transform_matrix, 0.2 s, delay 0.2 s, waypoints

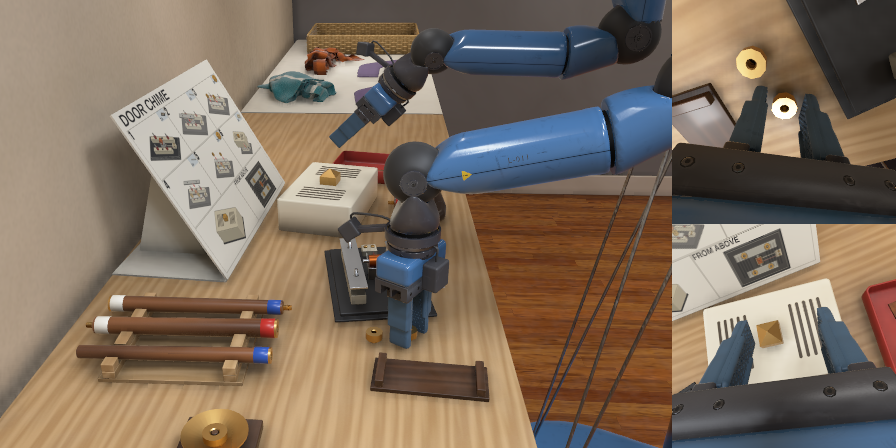R 532 -288 154, 66 -25 -71, -35 -94 0, 62. L 453 156 15, 0 0 -100, -62 -79 0, 33. Base. Camera 545 879 509, 1 -91 -42, -100 0 -1
right matrix: 0.661 -0.348 0.665 0.532 -0.245 -0.938 -0.247 -0.288 0.709 0.000 -0.705 0.154; gripper: 0.062
left matrix: 0.788 -0.616 -0.004 0.453 -0.616 -0.788 0.001 0.156 -0.004 0.002 -1.000 0.015; gripper: 0.033
base: 0.000 0.000 0.000

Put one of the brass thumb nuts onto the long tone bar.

right matrix: 0.660 -0.351 0.664 0.532 -0.249 -0.936 -0.247 -0.288 0.709 -0.002 -0.705 0.154
left matrix: 0.782 -0.623 -0.004 0.453 -0.623 -0.782 0.001 0.155 -0.003 0.002 -1.000 0.014; gripper: 0.000
base: 0.000 0.000 0.001
